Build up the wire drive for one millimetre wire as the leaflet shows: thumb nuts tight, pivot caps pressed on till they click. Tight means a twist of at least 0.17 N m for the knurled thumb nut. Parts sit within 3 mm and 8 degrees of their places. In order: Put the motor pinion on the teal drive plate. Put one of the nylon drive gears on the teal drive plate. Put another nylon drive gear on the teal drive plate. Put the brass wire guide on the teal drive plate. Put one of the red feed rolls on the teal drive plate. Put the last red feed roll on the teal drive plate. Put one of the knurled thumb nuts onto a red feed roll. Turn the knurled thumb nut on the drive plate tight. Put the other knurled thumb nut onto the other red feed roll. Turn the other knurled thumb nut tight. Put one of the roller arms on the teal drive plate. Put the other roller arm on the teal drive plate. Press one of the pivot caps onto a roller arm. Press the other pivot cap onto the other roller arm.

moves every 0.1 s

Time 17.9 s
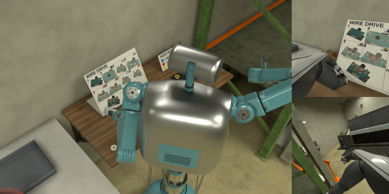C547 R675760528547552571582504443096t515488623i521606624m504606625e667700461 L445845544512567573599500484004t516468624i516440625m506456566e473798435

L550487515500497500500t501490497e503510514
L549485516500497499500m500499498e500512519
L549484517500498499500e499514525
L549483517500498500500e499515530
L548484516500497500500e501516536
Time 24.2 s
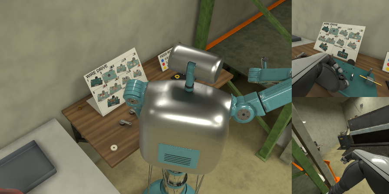C547 R675760528547552571582504443096t515488623i521606624m504606625e667700461 L533841575504567574600500495016t515475624i515431626m507457574e496807502

L499476500
L500476500i500502500e501500499
L500484500
hold
hold
hold
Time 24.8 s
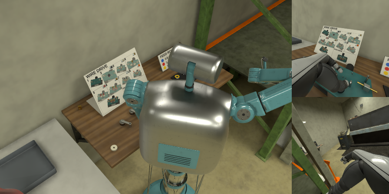C547 R675760528547552571582504443096t515488623i521606624m504606625e667700461 L533833575504567574600500495016t515475624i515431626m507457574e496807502

Lt500501500i501499500m500500501
Lt500509502i500489501m499499510
Lt500522502i502479501m498486535
Lt500531500i505469499m497458548
Lt500529497i508474497m498443539
Li506483497m501451518
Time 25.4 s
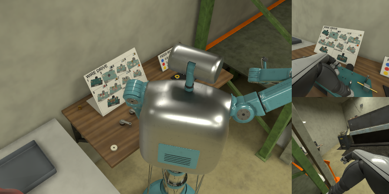C547 R675760528547552571582504443096t515488623i521606624m504606625e667700461 L533833575504567574600500495077t515503625i519401626m504422623e496807502

Li504493499m503472503
Lm503489499
hold
hold
Lm500499500
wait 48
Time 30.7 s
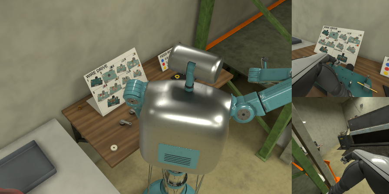C547 R675760528547552571582504443096t515488623i521606624m504606625e667700461 L533833575504567574600500495096t515512623i523396625m507393625e496807502

L494498492498504501500t500492501i501503500m500504500
L488496482495509501500t500486501i501509500m500509500
L480496471491515502500t500484501i500511500m500512500
L476498465488521503500t500487500m500512500
L474499462486525505500t500487500i500508499m500512500e448503473
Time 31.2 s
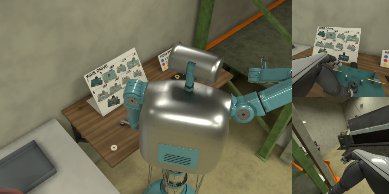C547 R675760528547552571582504443096t515488623i521606624m504606625e667700461 L526831563516575564597500475074t515496624i524408625m507405625e481810495

L475499463485526506500t500493500i500512500m500512500e454501464
L476500465485527508500t500496500i500501500m500501500e460497461
L477501467486527509500t500492500i500501500m500501500e458492473
L478503468488527511500t500498500i500502500m500502500
L479507468489527512500m500505500
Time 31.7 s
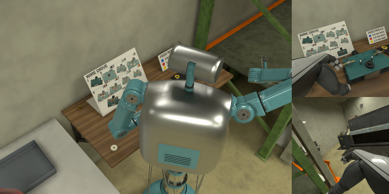C547 R675760528547552571582504443096t515488623i521606624m504606625e667700461 L516832545528590533577500436058t515486624i524413625m507413625e457807480

L480510468489527513500i500505500m500505500
L481513467490527514500t501500500i500501500m499500500
L481517466492527514500t500495500i500502500m500501500e461475502
L480521466494526514500t500501500m500502500e464474503
L481524468495523513500t500498500i500502500
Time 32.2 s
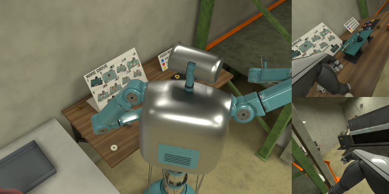C547 R675760528547552571582504443096t515488623i521606624m504606625e667700461 L505839527514599506537501407051t515484624i524419625m506417625e436795479

L484525473497519511500t500503500i500501500m500502500
L490524481498513508500
L494520489499507504500
L497512495t500501500
hold
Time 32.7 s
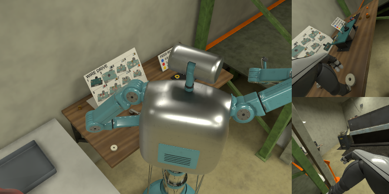C547 R675760528547552571582504443096t515488623i521606624m504606625e667700460 L499851516500600500512500401052t515487624i524420625m506419625e430790477

hold
hold
hold
L501512502
L501523503
L501525503
